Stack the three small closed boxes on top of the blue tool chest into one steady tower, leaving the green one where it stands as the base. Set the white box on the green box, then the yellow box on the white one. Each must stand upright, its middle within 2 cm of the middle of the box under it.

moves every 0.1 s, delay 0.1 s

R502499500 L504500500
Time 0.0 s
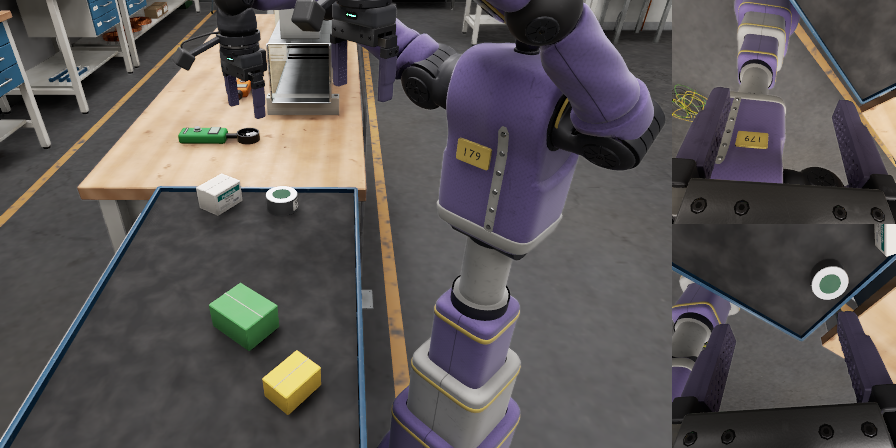C535 R460585460500600500432500574068e498546500 L507558406500600500432500573068e559532404

R501502503
R499507508499499501500
R494515516498498502500 L503501501
R489523525497497504500
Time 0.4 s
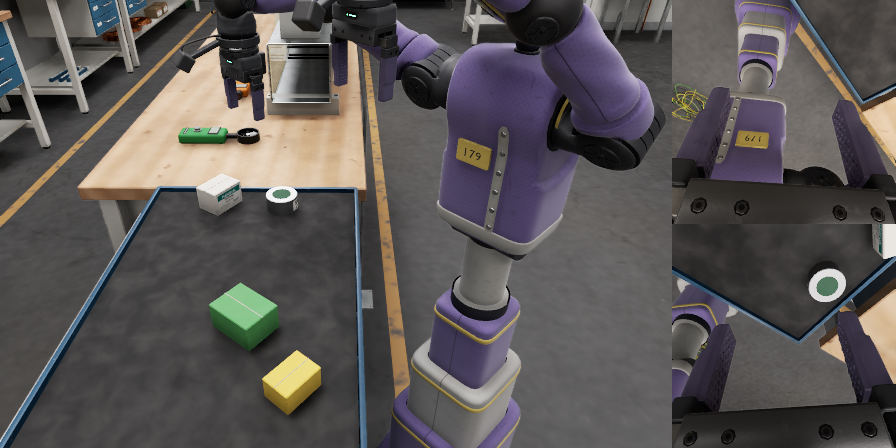C535 R458588462499600499431500573068e498547502 L507558406500600500432500573068e559532404

R485529530496497505500
R484532532495496506500
R485533533495495506500
R485533531495495506500
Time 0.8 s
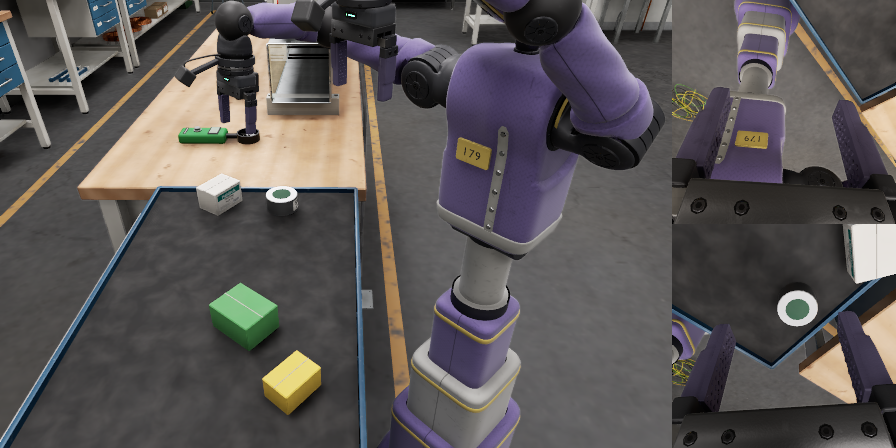C535 R451601475492599491427500569068e499562512 L506558406500600500432500573068e559532404

R485534530495496505500e502562501
R486535531495496505500e505544499
R487536532496496505500
R487536532496496505500
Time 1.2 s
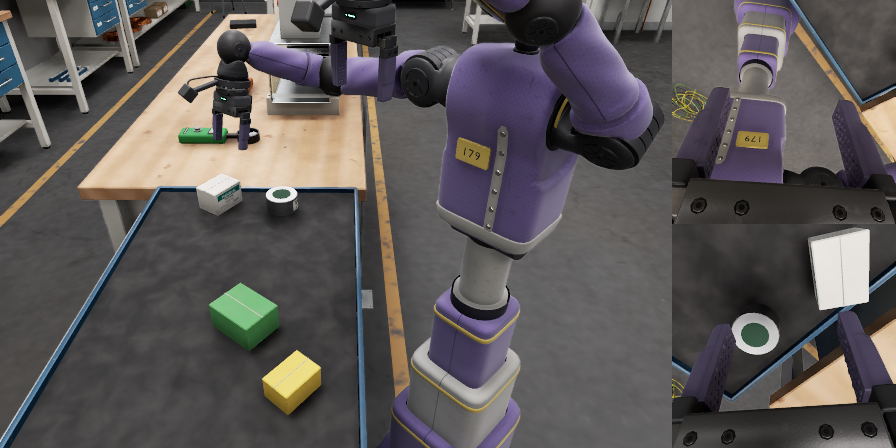C535 R443616488486597482423501563068e500587514 L506558406500600500432500573068e559532404

R488535530495496505500
R488534528495496505500
R491528521497497504500
R496520512499499502500
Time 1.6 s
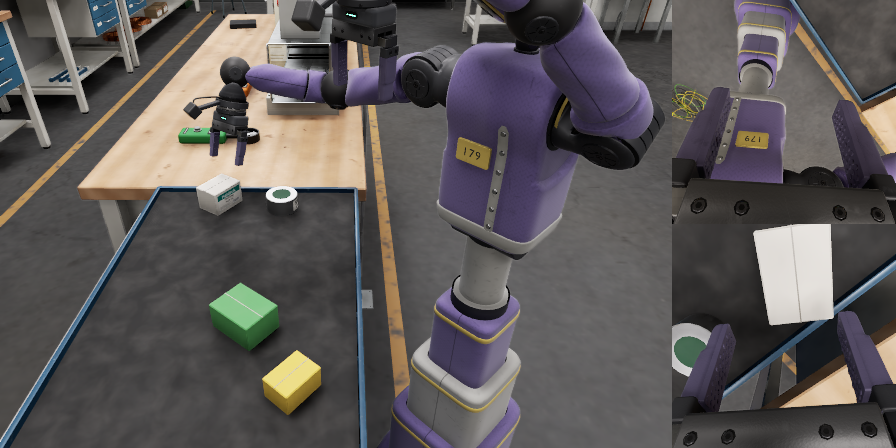C535 R437632501482594473419501558068e502595514 L507558406500600500432500573068e559532404

R500511506
R502503502500500501500
hold
hold
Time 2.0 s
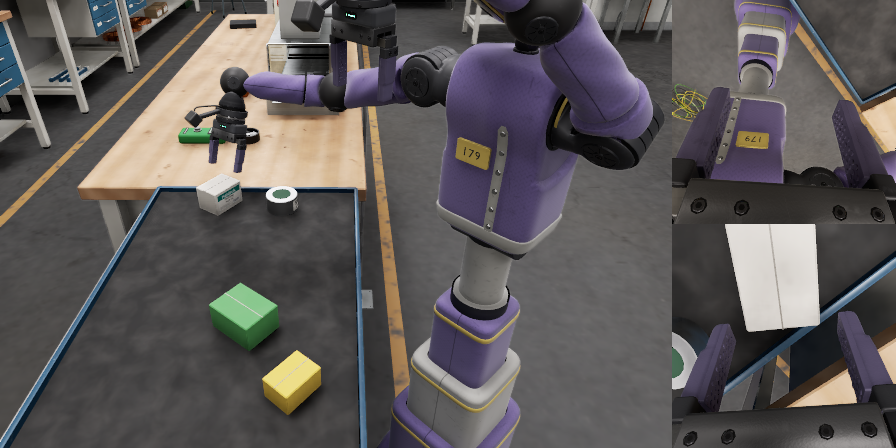C535 R435637503481594472418500557068e502595513 L506558406500600500432500573068e559532404

hold
R504499500
R504500499
R503503497
R502509494
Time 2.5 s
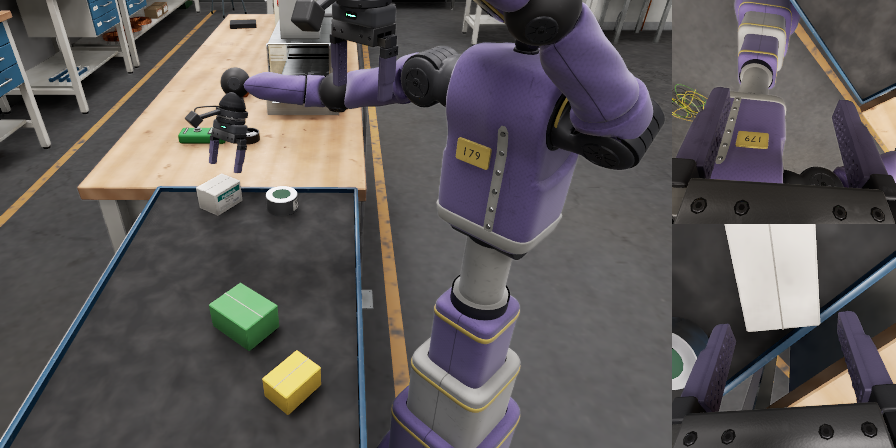C535 R435637503480594472418500558068e502596513 L507558406500600500432500573068e559532404

R499519490
R496526487
R495526487
R497522489
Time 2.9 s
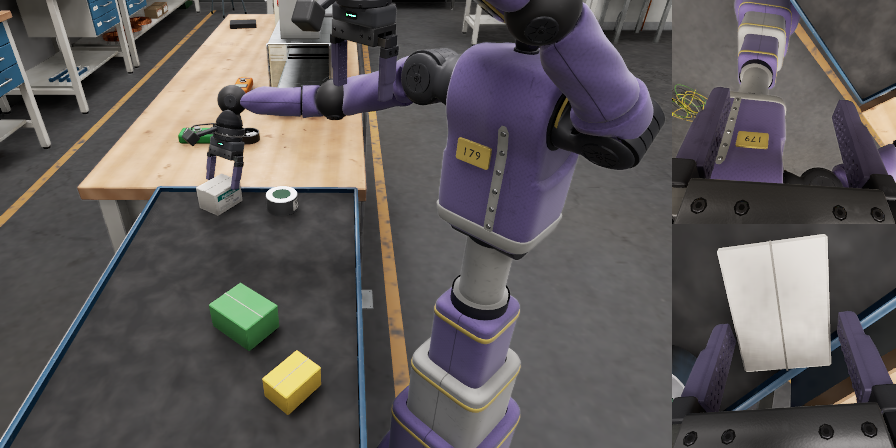C535 R433647498481594472418500558068e500598509 L507558406500600500432500573068e559532404

R499515493
R501508496
R503503498
hold
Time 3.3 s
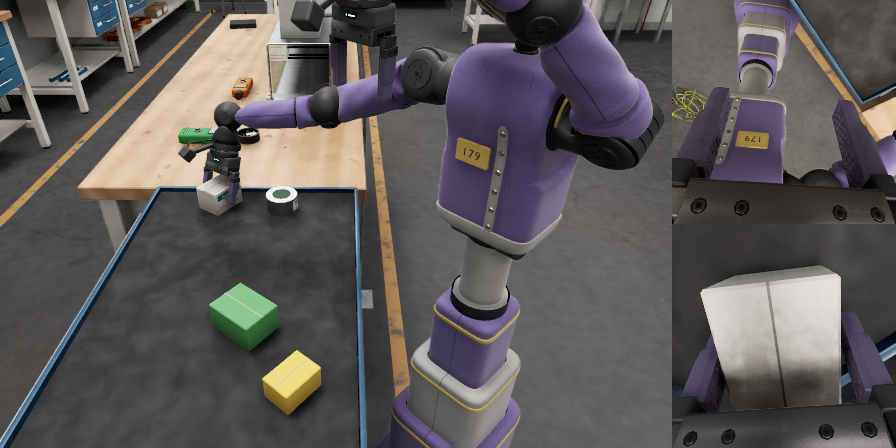C535 R431653496481594472418500557068e497600502 L506558406500600500432500573068e559532404

R504498499
hold
R504498500500500500496
R504498500
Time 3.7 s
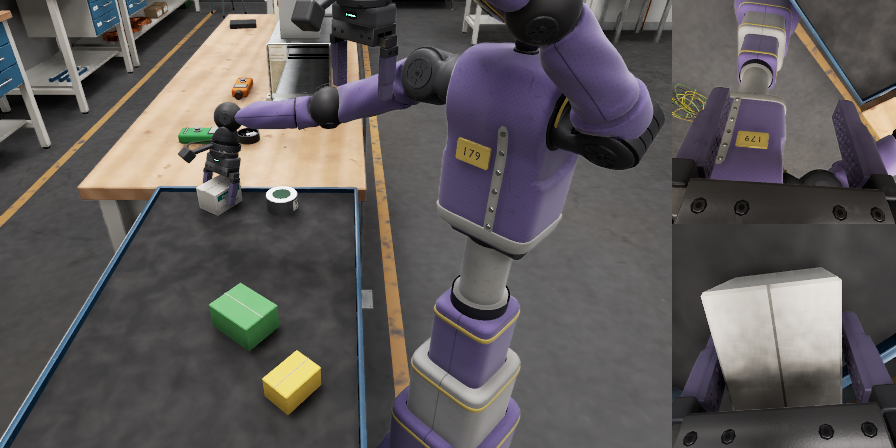C535 R431653495480594472418500558068e496600502 L507558406500600500432500573068e559532404

hold
R504498499500500501496
hold
R504498500500500500496
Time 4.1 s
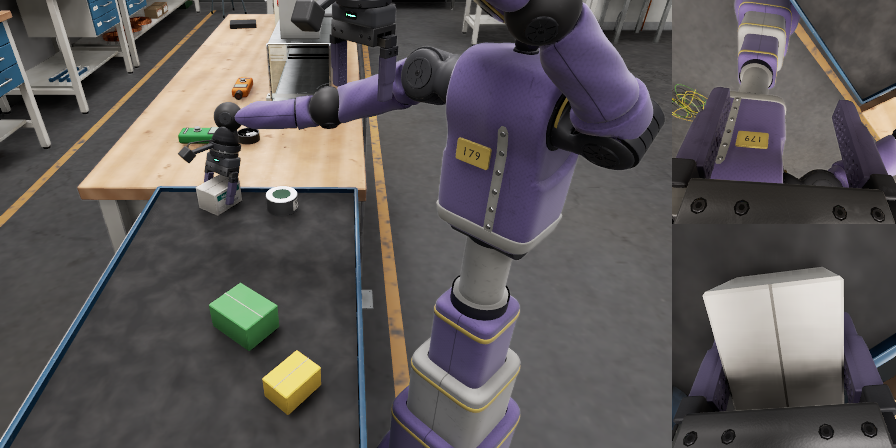C535 R431653495480594472418500557060e496600502 L506558406500600500432500573068e559532404

hold
R504499499500500500496
hold
hold
R505492496
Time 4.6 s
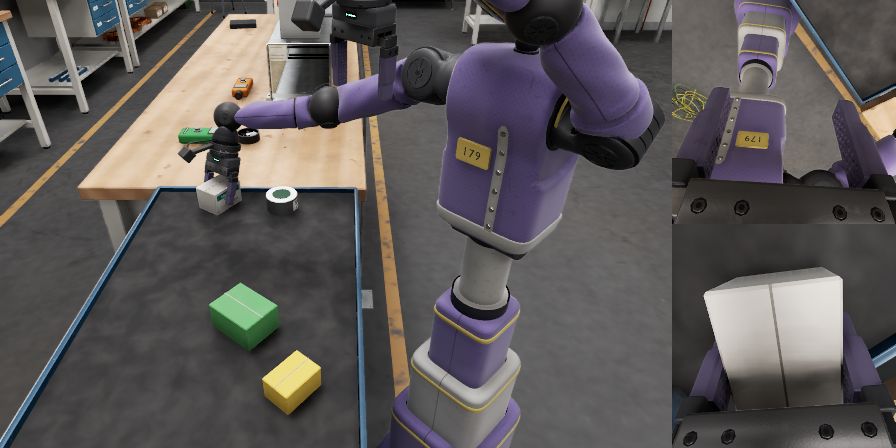C535 R431653496480594472418500557059e496600502 L507558406500600500432500573068e559532404

R507485489
R512480476
R516479463
R519481455
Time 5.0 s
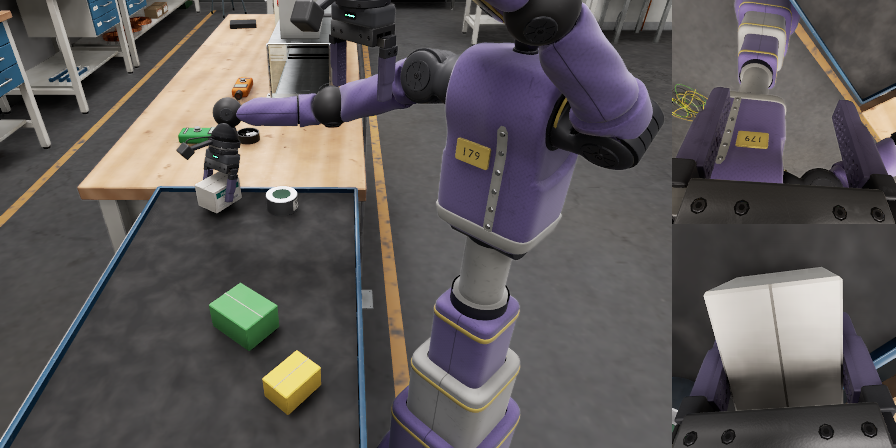C535 R432648490480594473418500558059e499601505 L506558406500600500432500573068e559532404

R519483451
R518486450
R517488450
R517489450
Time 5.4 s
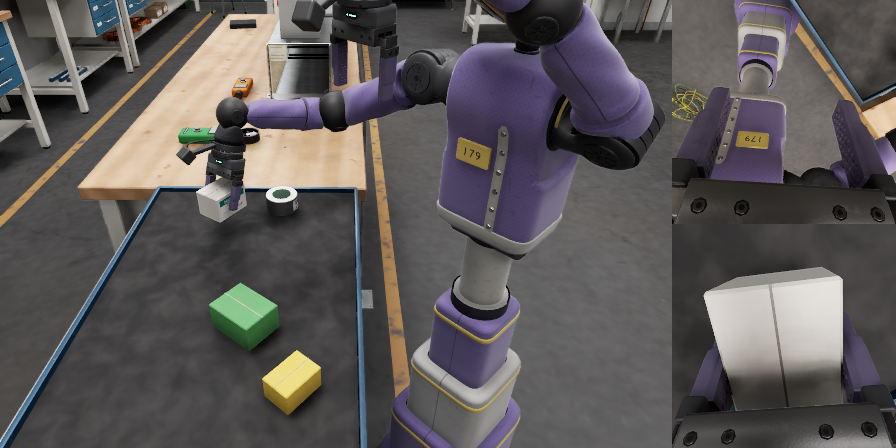C535 R439641469480594473418499558059e500604505 L507558406500600500432500573068e559532404

R518489449
R518490449 L504500500
R518491449
R518492449
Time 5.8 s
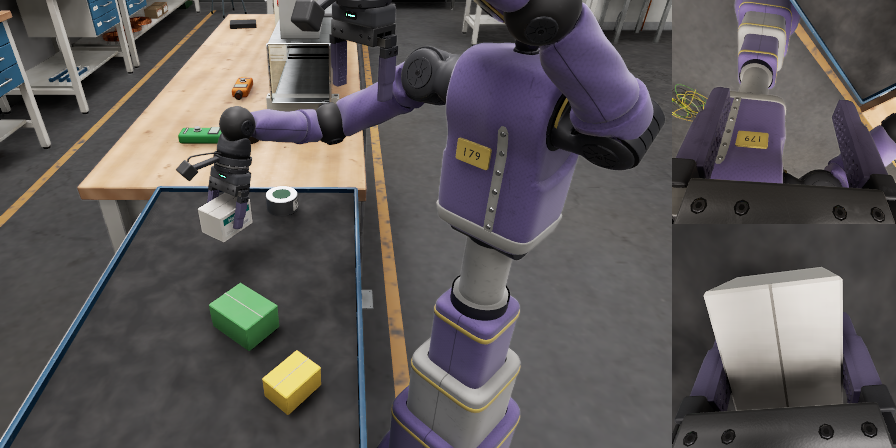C535 R445637447480594473418500558059e497607495 L506558406500600500432500573068e559532404

R517492449
R517493449
R518494449
R517495450
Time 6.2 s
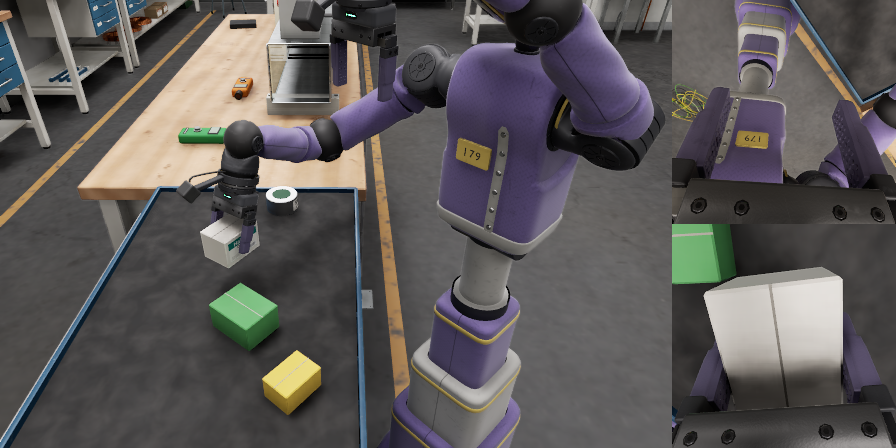C535 R452635425481594473418500558059e494609479 L506558406500600500432500573068e559532404

R516496453
R513498465
R509499478
R505499490
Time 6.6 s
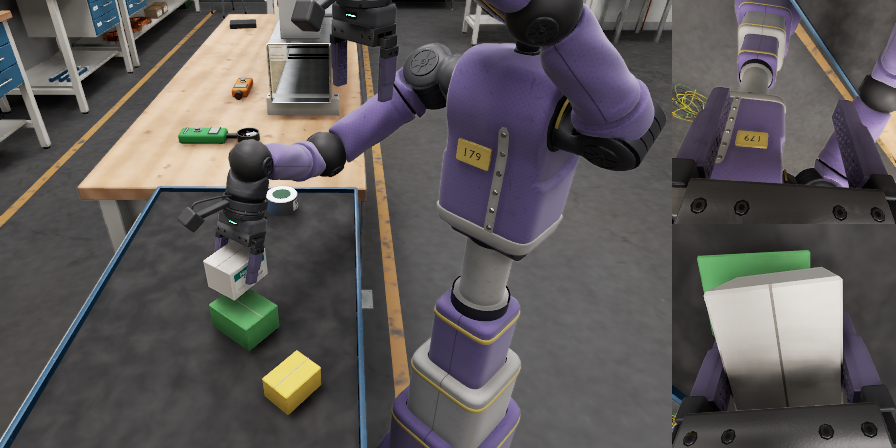C535 R458634405481594472418500557059e495608464 L507558405500600500432500573068e559532405

R503499497
hold
hold
hold
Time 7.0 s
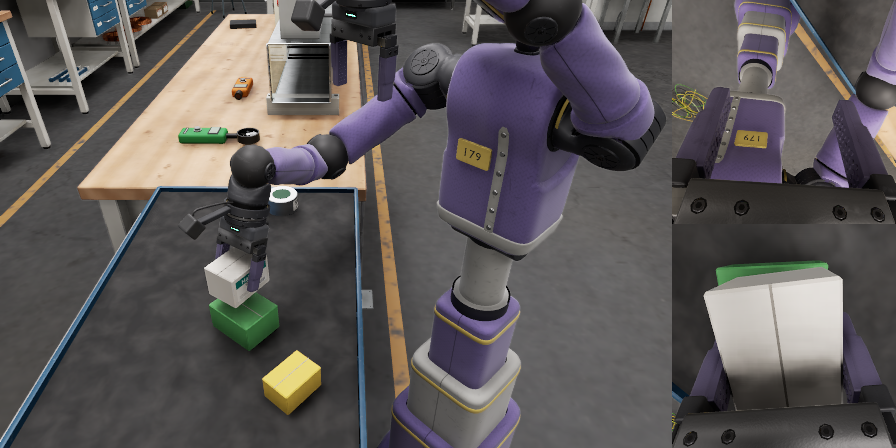C535 R458634403481594472418500557059e495608461 L506558406500600500432500573068e559532405

hold
R503498500
R504498501
R504498501
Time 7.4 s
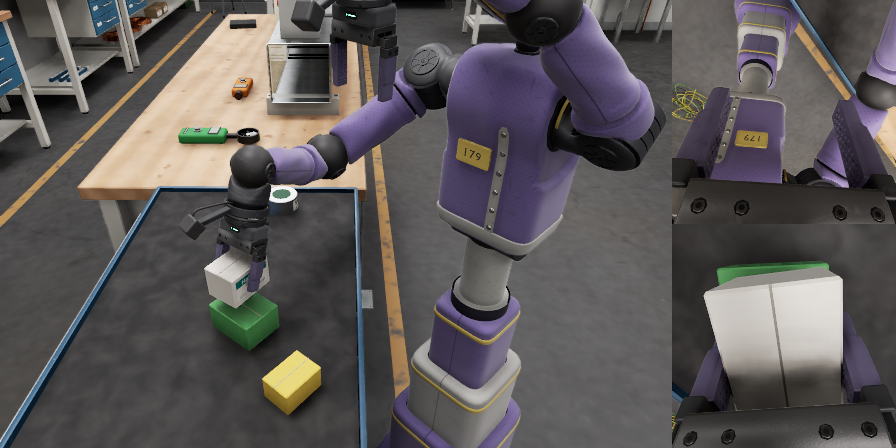C535 R459634402481594472418500557059e495608461 L507558406500600500432500573068e559532405

hold
hold
R502503497
R502508494
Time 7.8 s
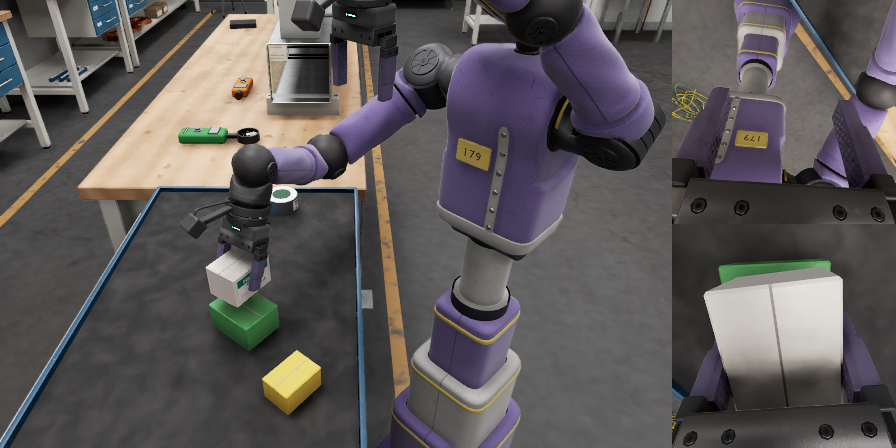C535 R459634402481594472418500557059e495608462 L507558406500600500432500573068e559532405

R503512492
R503514493500501501500
R502511496
R502506499
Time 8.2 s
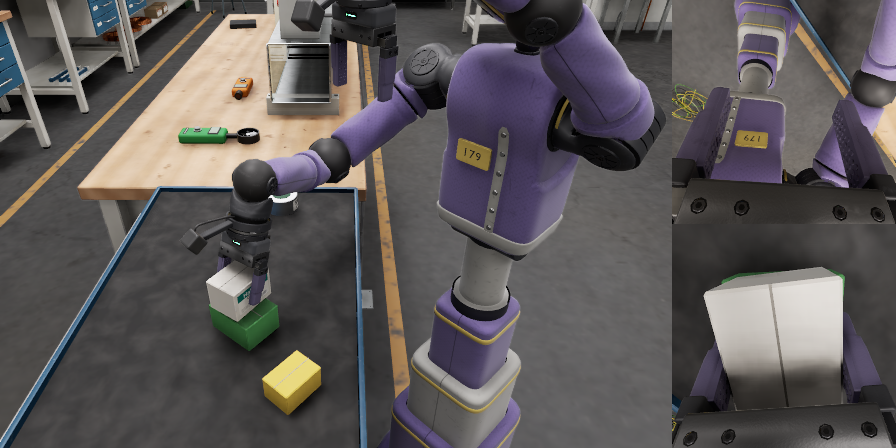C535 R459639399480594472418500558059e497609459 L507558406500600500432500573068e559532405

R502502501
hold
hold
hold
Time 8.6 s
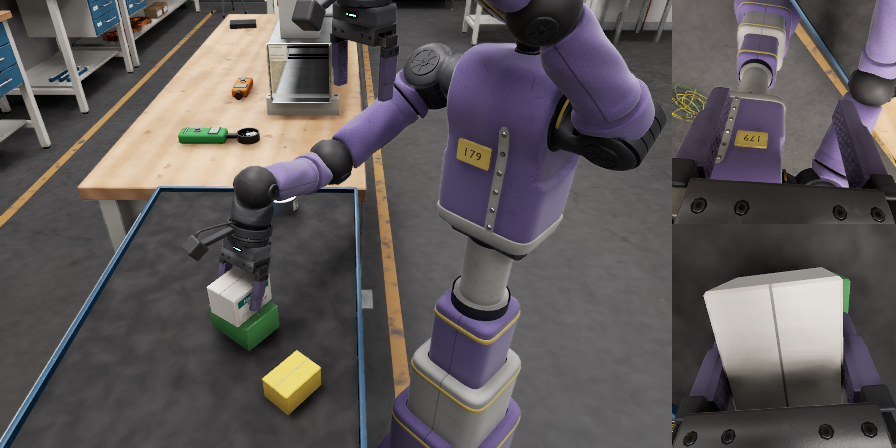C535 R459641399480594472419500558059e497610459 L507558406500600500432500573068e559532405

R502500500500500500510
hold
hold
hold
R502499501
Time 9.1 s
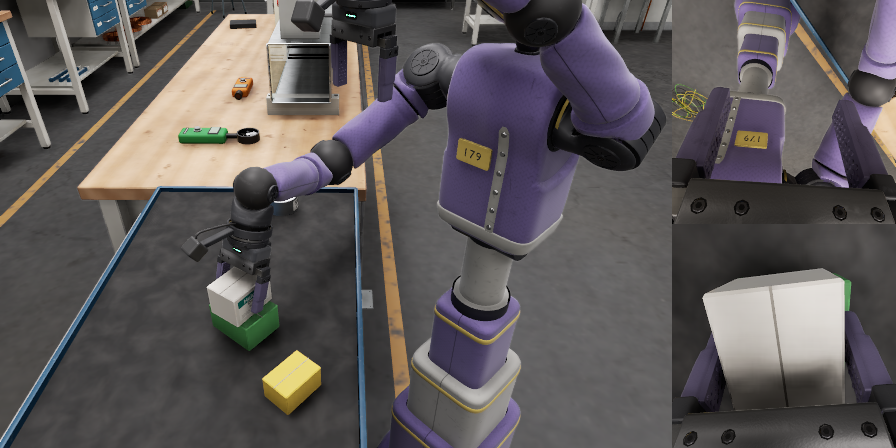C535 R459641399480594472419500558068e497610459 L506558406500600500432500573068e559533405

hold
hold
hold
R502495501
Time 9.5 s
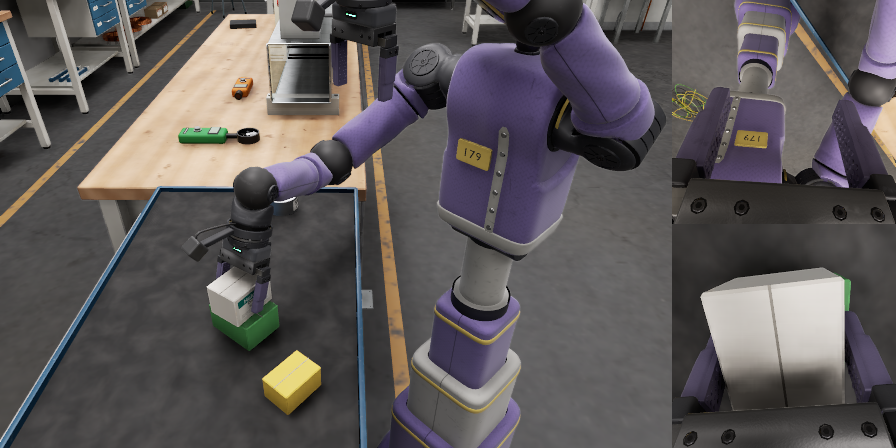C535 R459641399480594472419500558068e497610459 L507558406500600500432500573068e559532405

R503488502
R505475503
R507462505
R513458500499500501500
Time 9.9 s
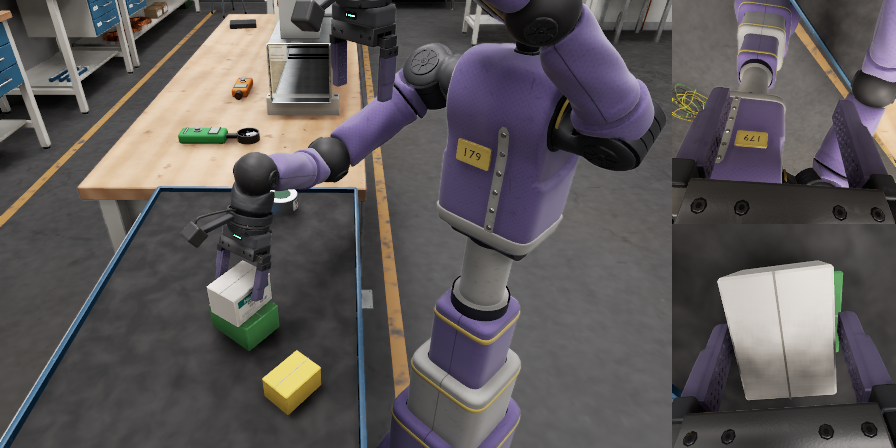C535 R460633400480594472419500558068e496609460 L506558406500600500432500573068e559532405

R522463489498502502500
R530478477496503503500
R534498468495503503500
R534513464495504503500
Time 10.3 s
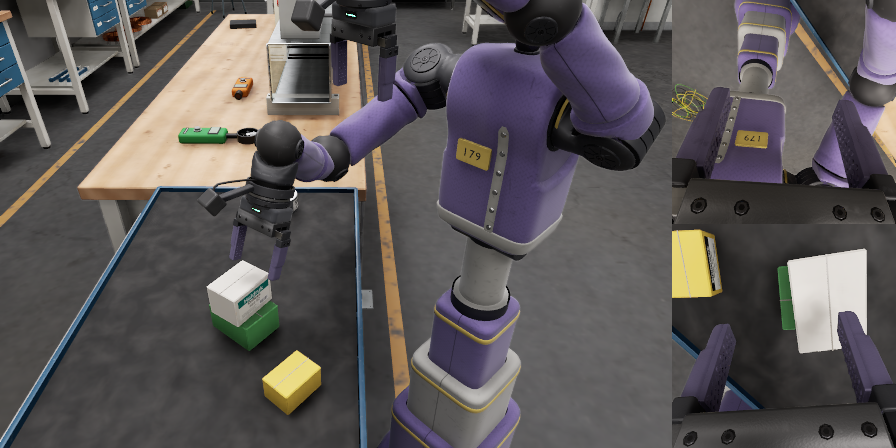C535 R469621393476592469420500561068e496606455 L507558406500600500432500573068e559532405

R532522465495504504500
R529527468495503504500
R526531471496503503500
R520528478497502502500
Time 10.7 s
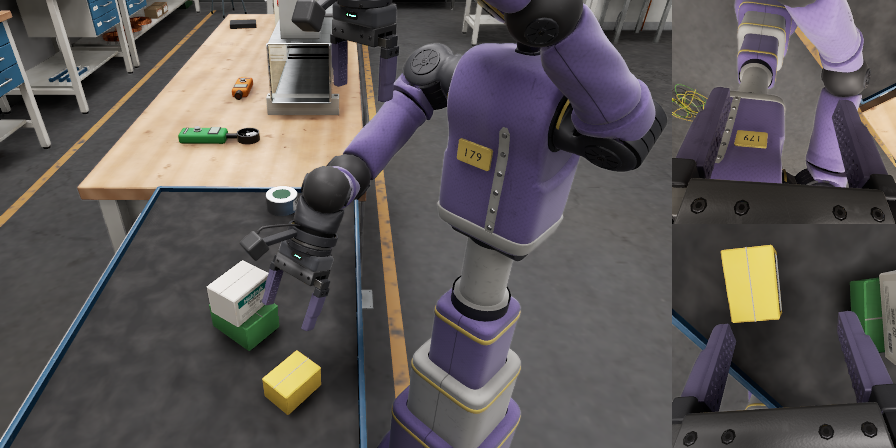C535 R482632378469588464424500565068e504611447 L507558406500600500432500573068e559532405

R512522488
R506514495499500501500
R503506499
hold
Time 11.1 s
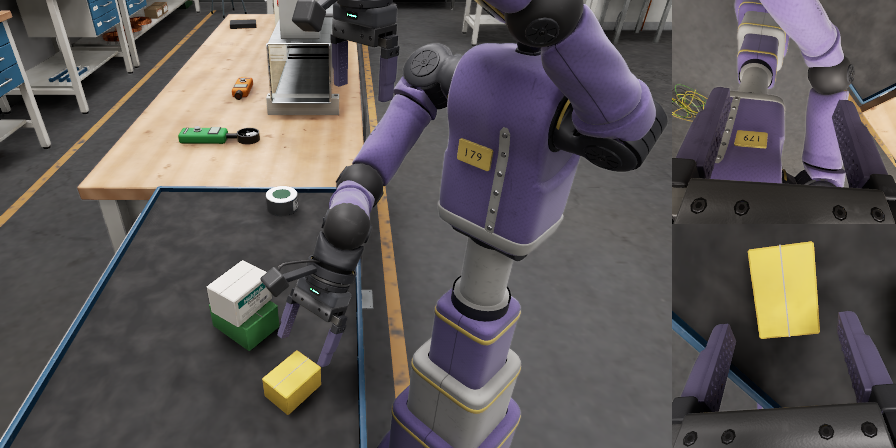C535 R486640372467586463425500566068e510614444 L507558406500600500432500573068e559532405

hold
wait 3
R501499502
hold
R501499501
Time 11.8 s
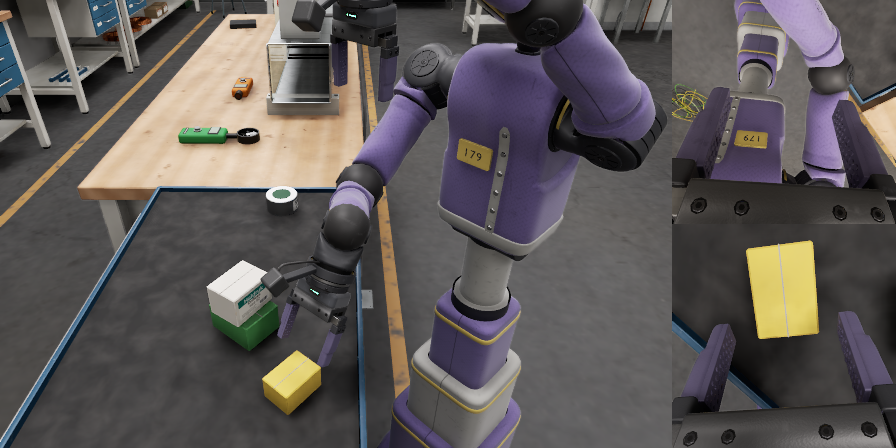C535 R486640373467586463425500566068e510614444 L507558406500600500432500573068e559532405

hold
hold
R500506498500500500492
R497513495
R493521491
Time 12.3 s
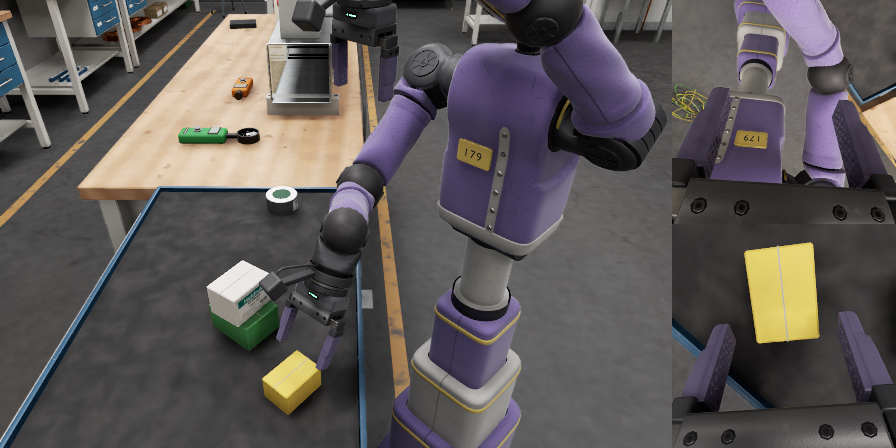C535 R485642372467587463425500566064e510614444 L507558406500600500432500573068e559532405

R492526489
R494522491
R497514495
R499506498
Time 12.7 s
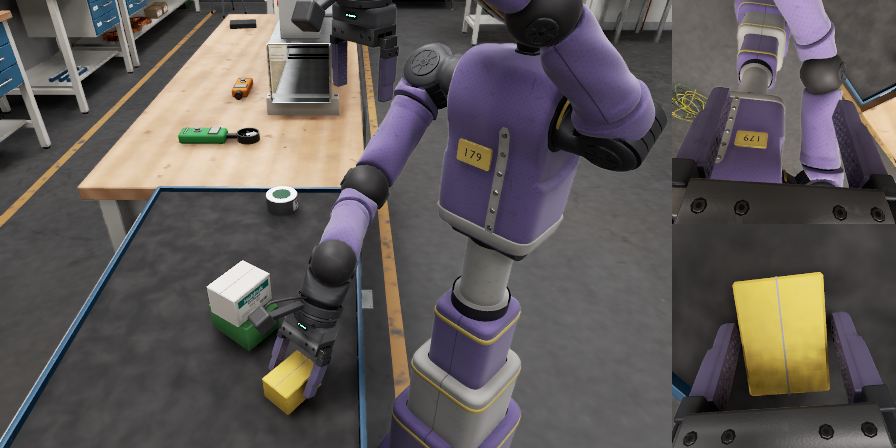C535 R481652368467587463425500566060e512613440 L507558406500600500432500573068e559532405

hold
hold
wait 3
R502499502500500500496
hold
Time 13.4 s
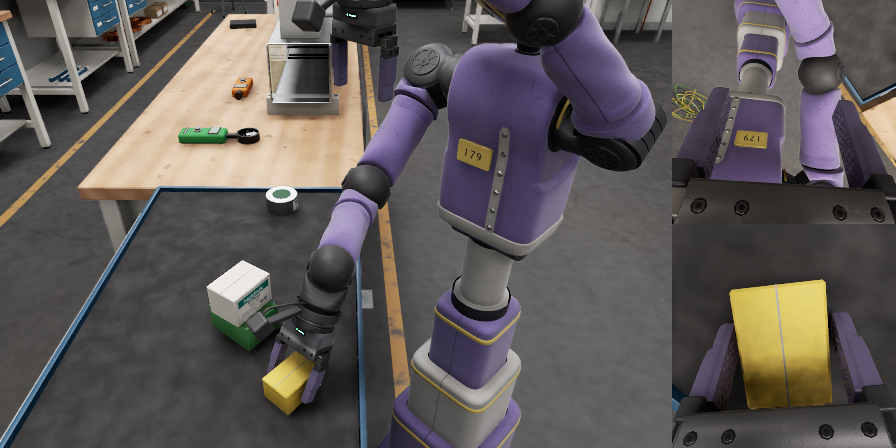C535 R481653367467587463425500566060e513612439 L507558406500600500432500573068e559532405

hold
R502499501500500500496
hold
R502498501500500500496
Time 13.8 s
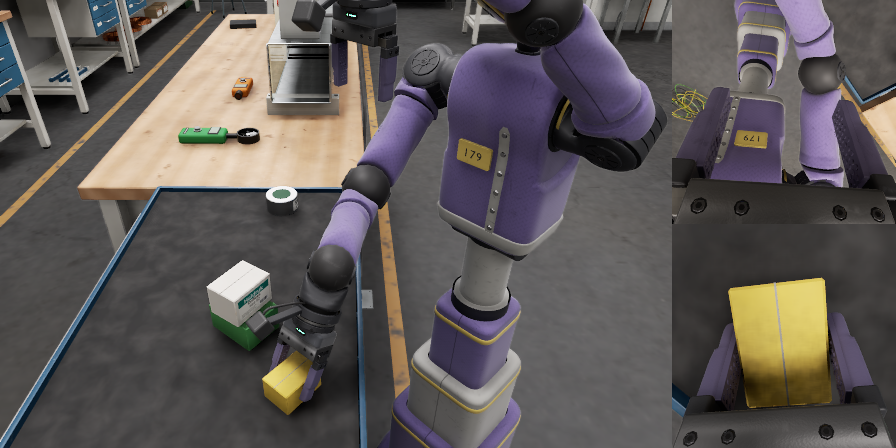C535 R481653367467587463425500566052e513612439 L507558406500600500432500573068e559532405

hold
R502499501500500500496
hold
R502498501500500500496
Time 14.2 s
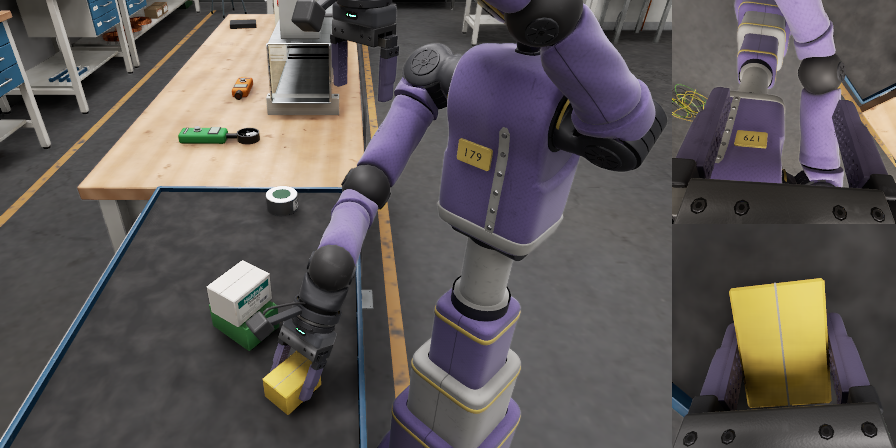C535 R481653367467587463425500566049e513612439 L507558406500600500432500573068e559532405

hold
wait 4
R502499502
hold
hold
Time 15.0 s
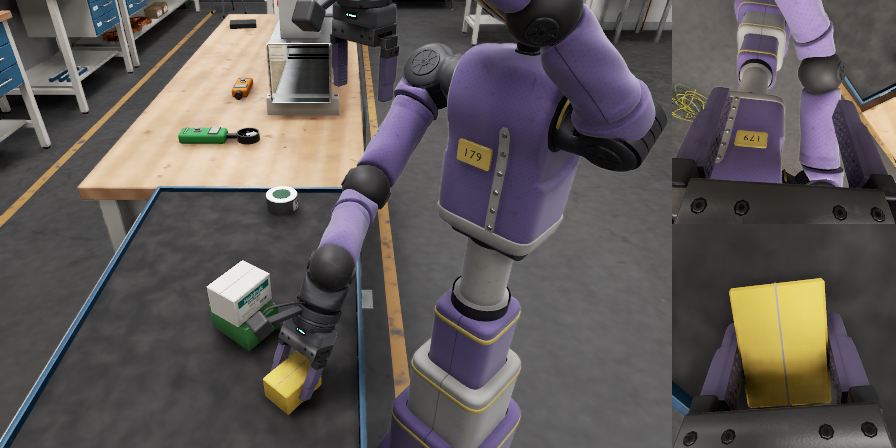C535 R481653367467587463425500566049e513612439 L507558406500600500432500573068e559532405

hold
R501490503
R499479505500499500500
R495467510500496500500
R491457516500493501500
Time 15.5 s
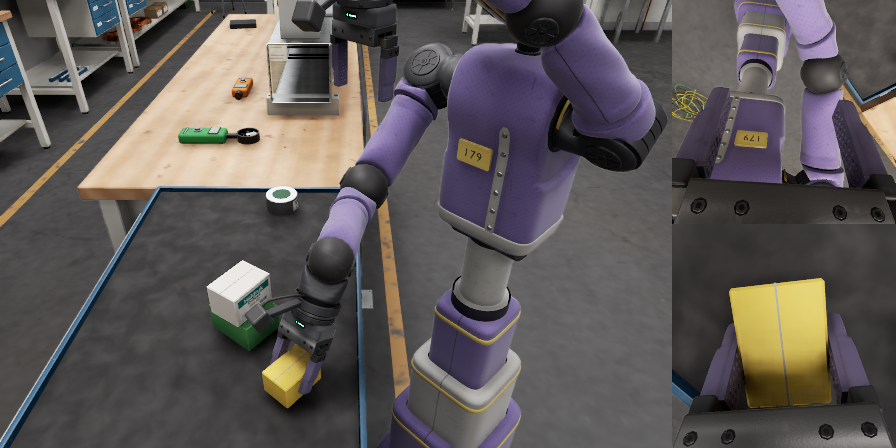C535 R481649368468587462425500566049e511612440 L507558406500600500432500573068e559532405

R487453521500491501500
R484453525500489500500
R482456529500487500500
R479461531500487500500
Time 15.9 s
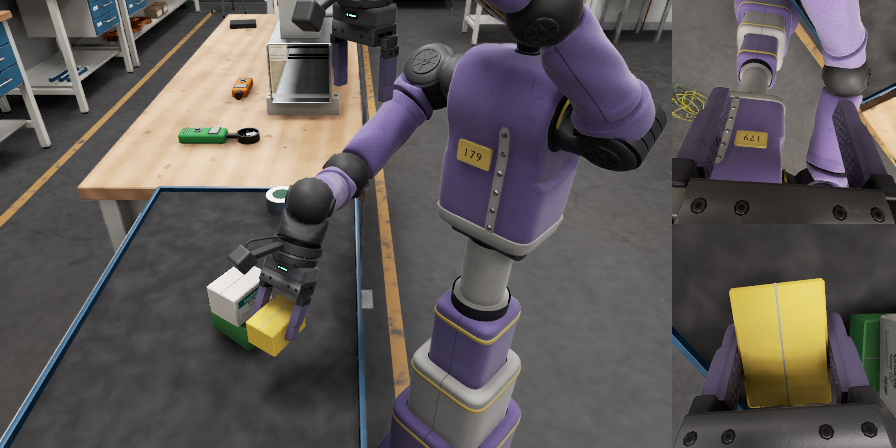C535 R475630377473587458416500555049e503609447 L507558406500600500432500573068e559532405

R476473535501488500500
R476485536500490500500
R482498528500494500500
R490507517
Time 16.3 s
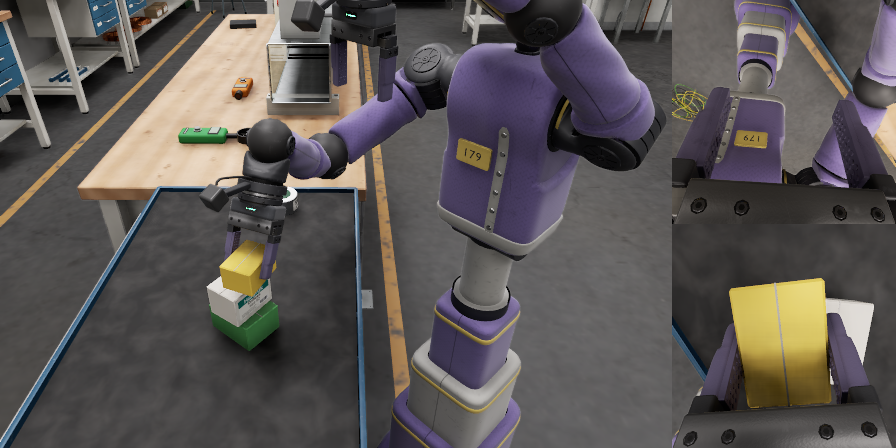C535 R465618391481587454408500539049e494605458 L506558406500600500432500573068e559532405

R497506507
R501502502
hold
hold
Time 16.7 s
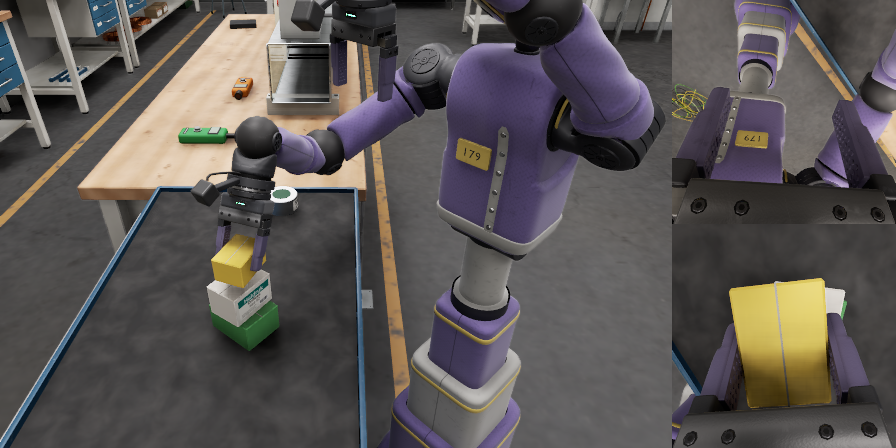C535 R462620396482587454407500537049e494606462 L507558406500600500432500573068e559532404

R499502504
R497506507500499500500
R497511507e499501507
R497513506
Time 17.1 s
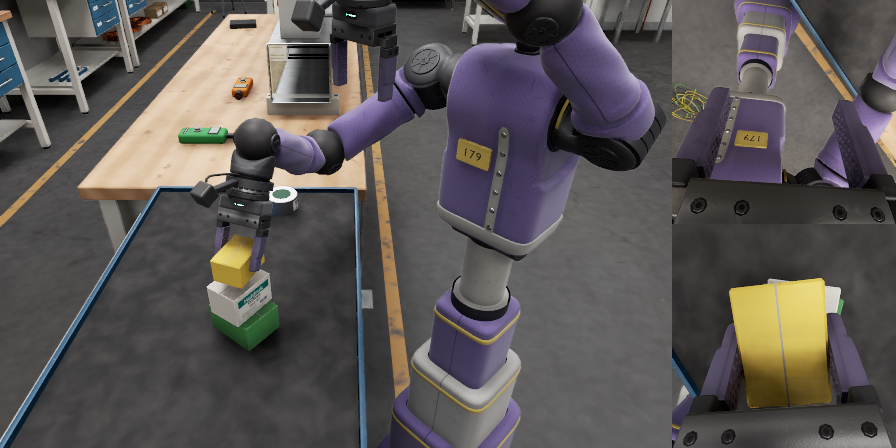C535 R461622397482587454407500537049e494606463 L507558406500600500432500573068e559532405

R499510504
R501507502
hold
hold
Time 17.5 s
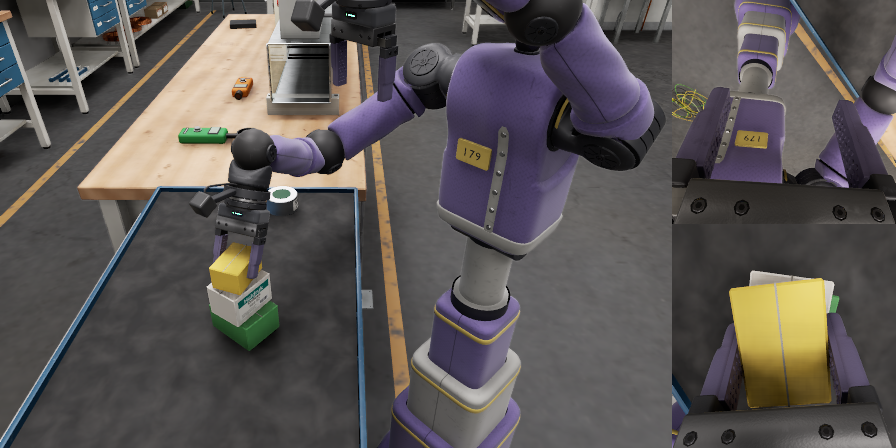C535 R459627399482587454407500536049e494608466 L506558406500600500432500573068e559532405

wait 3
R502499500
hold
hold
R503499500500500500519
hold
R502499500
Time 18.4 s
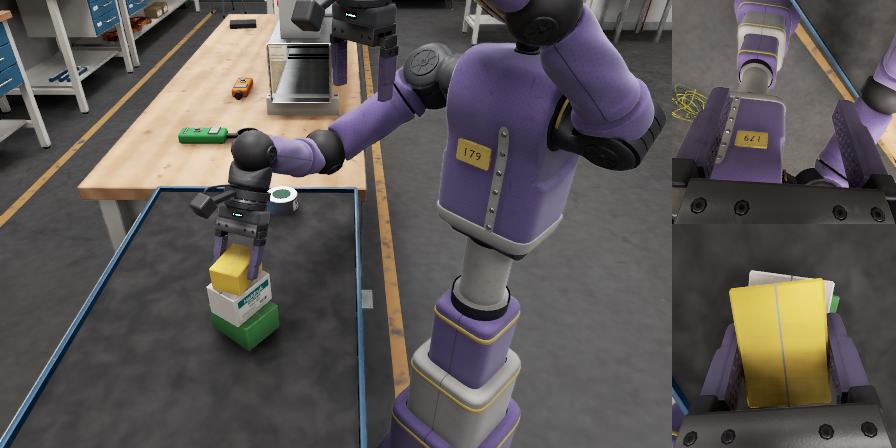C535 R459627399482587454407500537050e494608466 L507558406500600500432500573068e559532405

hold
hold
hold
R503496502
R504491505
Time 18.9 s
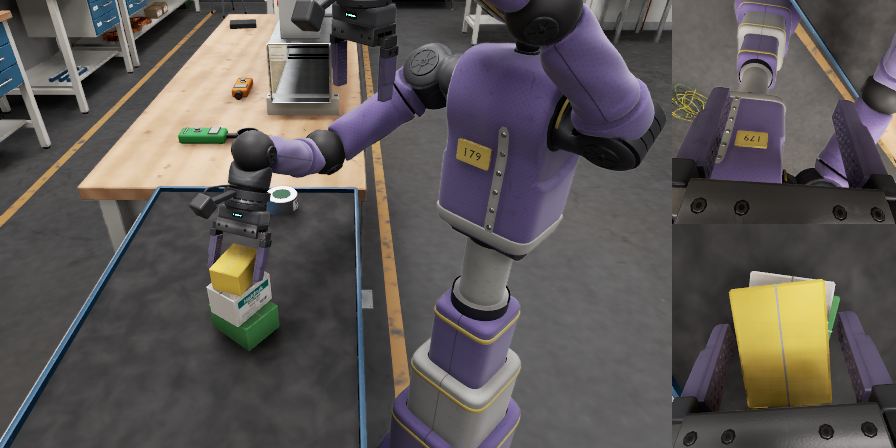C535 R459627399482587454407500537068e494608466 L507558406500600500432500573068e559532405

R505482510
R508472515
R510465518
R510463519
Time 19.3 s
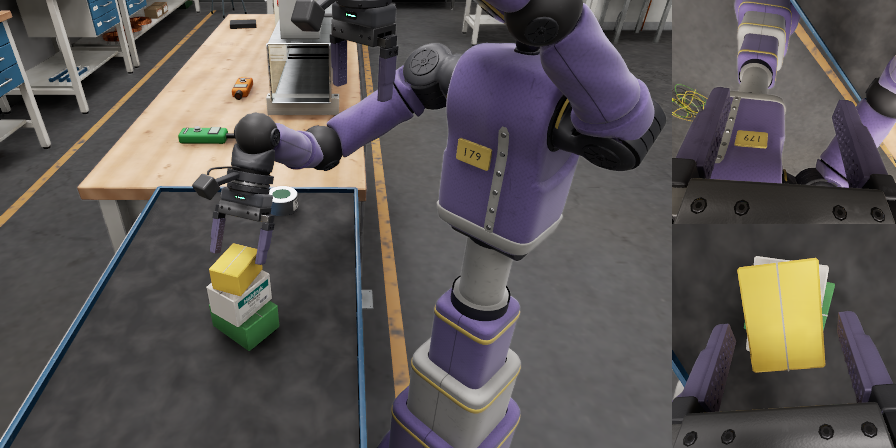C535 R461620403482587454407500537068e493606468 L506558406500600500432500573068e559532405

R508468517e490483509
R506478511e491483510
R504488506e495490506
Re498495502
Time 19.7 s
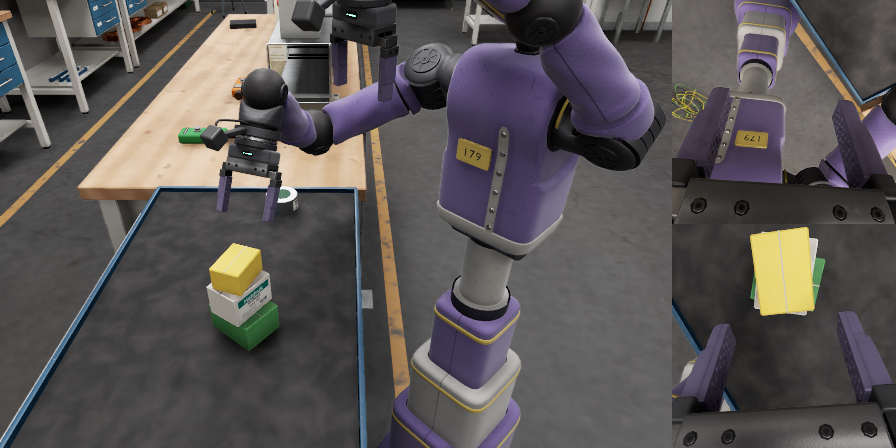C535 R464607410482587454407500537068e489600473 L507558406500600500432500573068e559532405

hold
R502499500
hold
hold
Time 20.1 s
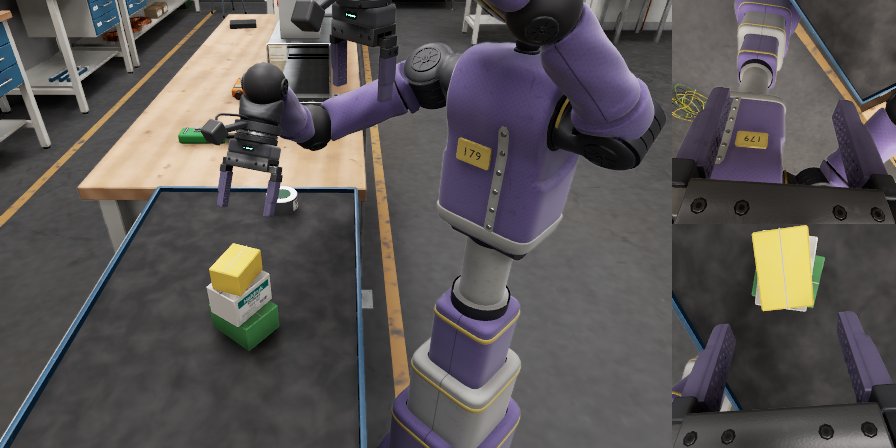C535 R464606410482587454407500537068e489599474 L507558406500600500432500573068e559532404

hold
hold
hold
hold
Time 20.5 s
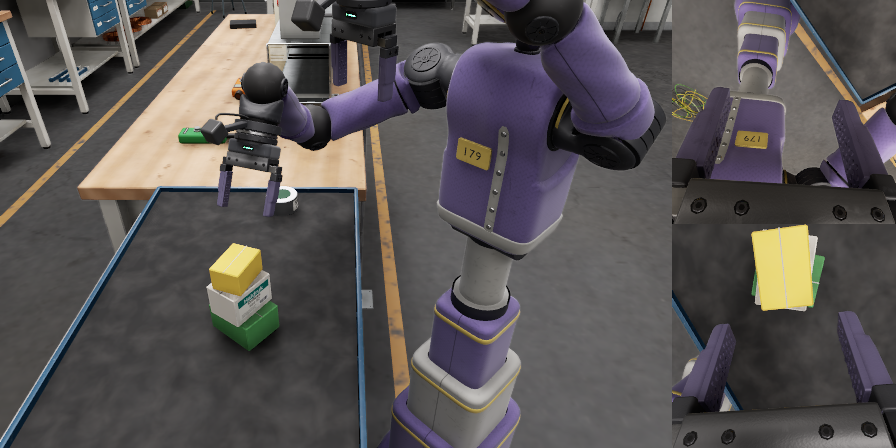C535 R464606410482587454407500537068e489599474 L507558406500600500432500573068e559532404

hold
hold
hold
hold
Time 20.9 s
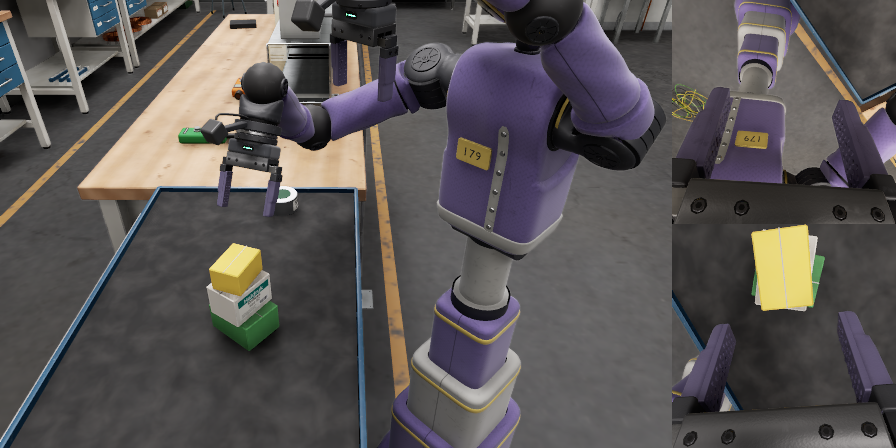C535 R464606410482587454407500537068e489599474 L507558406500600500432500573068e559532404

done
